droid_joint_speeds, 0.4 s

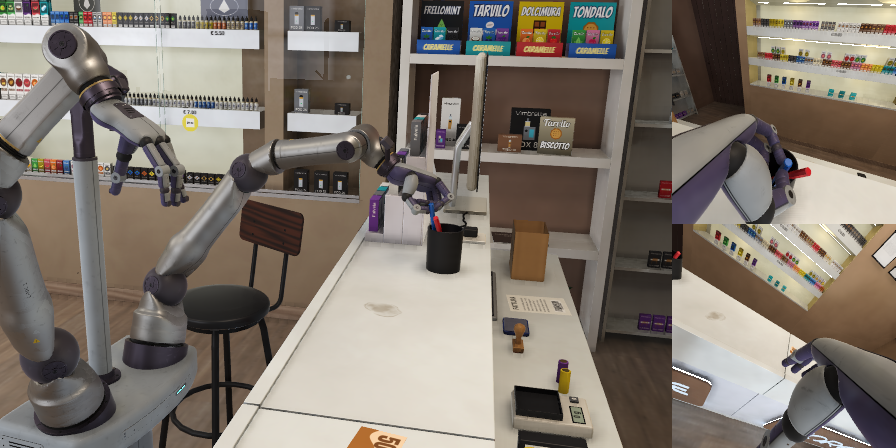R joints -47 -2 60 -43 104 27, 319 -290 273, 0 0 -100, 100 -9 0, 106, tips 16 -12 136, 28 115 137, 6 116 138, -18 116 134. L joints -10 29 53 -26 48 61, 693 282 132, 41 -49 -77, -78 -62 -2, 0, tips 17 -39 114, 24 -60 114, 5 -33 86, -11 -28 76. Camera 940 -1204 516, -30 92 -26, 95 31 2

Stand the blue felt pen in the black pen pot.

[0.00, 0.00, 0.00, 0.00, 0.00, 0.00, 0.00, 0.000, 0.000, 0.000, 0.000, 0.000, 0.000, 0.000, 0.000, 0.000, 0.000, 0.000, 0.000, 0.01, -0.01, 0.07, -0.01, -0.05, 0.02, 1.00, 0.000, 0.000, 0.000, 0.000, 0.000, 0.000, 0.000, 0.000, 0.000, 0.000, 0.000, 0.000]
